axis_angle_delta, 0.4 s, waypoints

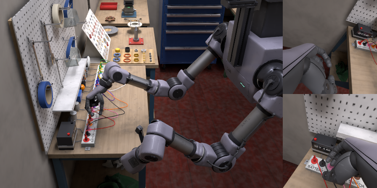R 670 -186 135, -3 43 -90, 97 -20 -12, 22, tips 15 28 125, 22 66 126, 5 66 126, -11 40 66, -27 38 60. L 543 144 157, -29 -72 -63, -86 -9 50, 10, tips 16 -28 108, 22 -64 109, 5 -43 74, -11 -40 66, -27 -37 59. Base. Camera 676 949 1000, -16 -81 -56, -98 19 0

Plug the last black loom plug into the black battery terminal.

right position: -5.2 1.1 4.0; rotation: 0.53 -0.32 0.79 27.3; gripper: 2.3; thumb: 0.0 0.0 0.0; index: 0.0 0.0 0.1; middle: 0.0 0.1 0.0; ring: 0.0 0.0 0.0; little: 0.0 0.0 -0.1
left position: 0.0 0.0 0.0; gripper: 1.0; thumb: 0.0 0.0 0.0; index: 0.0 0.0 0.0; middle: 0.0 0.0 0.0; ring: 0.0 0.0 0.0; little: -0.1 0.0 -0.1
base: 0.0 0.0 0.0
